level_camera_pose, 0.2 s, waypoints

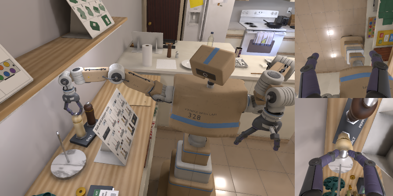R -432 684 843, 0 100 0, 100 0 2, 18, tips 0 -18 145, 0 16 146. L 445 559 491, 0 100 0, -98 0 20, 126, tips 0 75 146, 0 -74 147. Base. Camera 902, 0 56 83, 100 -1 0
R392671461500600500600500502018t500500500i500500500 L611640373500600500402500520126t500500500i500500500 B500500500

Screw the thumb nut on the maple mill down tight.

R392671461500600500590500456003t500510496i500485494
